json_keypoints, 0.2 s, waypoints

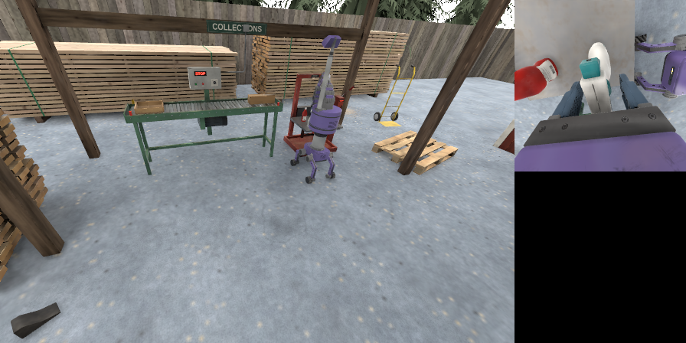R 522 -198 214, -1 0 -100, -100 1 1, 68. Base. Camera -2033 1696 1291, 75 -32 -58, -35 -94 6
{"arm": {"points": [522.8, -197.7, 333.9, 565.6, -198.1, 213.4, 477.6, -197.1, 214.3]}, "base": [0.0, 0.0, 0.000]}

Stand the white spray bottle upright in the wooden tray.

{"arm": {"points": [522.7, -198.2, 334.3, 565.4, -198.5, 213.8, 477.3, -197.4, 214.8]}, "base": [0.0, -0.1, 0.000]}
